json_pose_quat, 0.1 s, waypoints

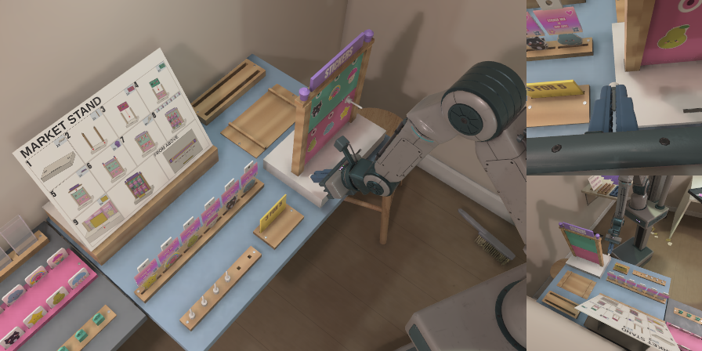R 573 218 123, 64 31 -70, 44 -90 0, 4. Base. Camera -56 643 1218, 52 -23 -83, -40 -92 1
{"arm": {"position": [0.573, 0.218, 0.123], "rotation": [0.087, -0.899, -0.209, -0.376], "gripper": 0.004}, "base": [0.000, 0.000, 0.000]}

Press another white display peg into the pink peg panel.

{"arm": {"position": [0.610, 0.165, 0.139], "rotation": [0.120, -0.827, -0.192, -0.514], "gripper": 0.000}, "base": [0.000, 0.000, -0.001]}
